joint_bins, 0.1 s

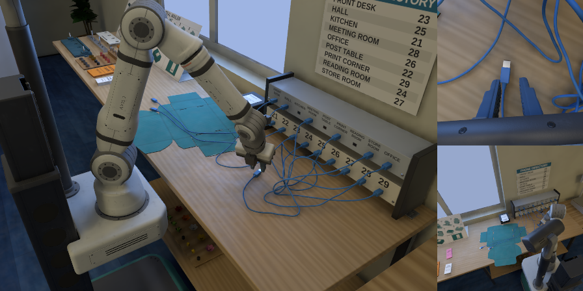R joints 32 13 129 42 34 -97, 468 -153 53, 36 22 -91, 51 -86 -1, 25. Torso joints 353. Base. Camera -147 -878 745, 45 71 -55, 84 -54 0

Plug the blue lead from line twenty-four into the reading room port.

127 128 131 131 123 131 57 128 128 128 128
